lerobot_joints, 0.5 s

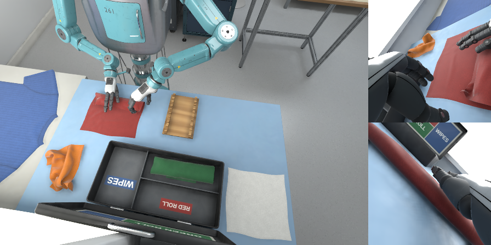R joints 13 22 -68 102 -47 -60 81, 389 -38 824, 45 6 -89, 88 12 45, 30, tips 55 104 74, 27 144 96, 4 153 102. L joints 56 54 -75 113 49 -40 20, 456 144 947, 10 -10 -99, -70 70 -14, 60, tips 15 -9 124, 22 -84 126, 4 -84 125. Torso joints 390. Base. Camera 894 385 1683, -46 -4 -89, -14 99 3
{"right_j1.pos": 12.7, "right_j2.pos": 21.8, "right_j3.pos": -68.2, "right_j4.pos": 101.6, "right_j5.pos": -46.6, "right_j6.pos": -60.5, "right_j7.pos": 80.8, "right_grip.pos": 31, "right_thumb_x.pos": 55.4, "right_thumb_y.pos": 104.0, "right_thumb_z.pos": 74.2, "right_index_x.pos": 26.6, "right_index_y.pos": 143.8, "right_index_z.pos": 96.5, "right_middle_x.pos": 3.9, "right_middle_y.pos": 153.4, "right_middle_z.pos": 101.9, "left_j1.pos": 55.8, "left_j2.pos": 53.7, "left_j3.pos": -75.4, "left_j4.pos": 113.0, "left_j5.pos": 48.9, "left_j6.pos": -39.6, "left_j7.pos": 20.2, "left_grip.pos": 62, "left_thumb_x.pos": 15.1, "left_thumb_y.pos": -9.5, "left_thumb_z.pos": 124.4, "left_index_x.pos": 21.6, "left_index_y.pos": -84.1, "left_index_z.pos": 125.7, "left_middle_x.pos": 4.0, "left_middle_y.pos": -84.2, "left_middle_z.pos": 125.3, "t1.pos": 390.1, "forward.pos": 0.0, "left.pos": 0.0, "turn_left.pos": 0.0}

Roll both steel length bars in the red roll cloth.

{"right_j1.pos": 12.6, "right_j2.pos": 21.3, "right_j3.pos": -68.1, "right_j4.pos": 99.8, "right_j5.pos": -47.3, "right_j6.pos": -59.5, "right_j7.pos": 81.8, "right_grip.pos": 31, "right_thumb_x.pos": 54.9, "right_thumb_y.pos": 104.4, "right_thumb_z.pos": 74.2, "right_index_x.pos": 26.7, "right_index_y.pos": 143.0, "right_index_z.pos": 97.2, "right_middle_x.pos": 3.9, "right_middle_y.pos": 153.0, "right_middle_z.pos": 102.2, "left_j1.pos": 55.8, "left_j2.pos": 53.7, "left_j3.pos": -75.4, "left_j4.pos": 113.0, "left_j5.pos": 48.9, "left_j6.pos": -39.6, "left_j7.pos": 20.2, "left_grip.pos": 62, "left_thumb_x.pos": 15.0, "left_thumb_y.pos": -9.4, "left_thumb_z.pos": 124.4, "left_index_x.pos": 21.5, "left_index_y.pos": -84.4, "left_index_z.pos": 125.7, "left_middle_x.pos": 4.1, "left_middle_y.pos": -84.7, "left_middle_z.pos": 125.3, "t1.pos": 390.1, "forward.pos": 0.1, "left.pos": 0.2, "turn_left.pos": 0.0}
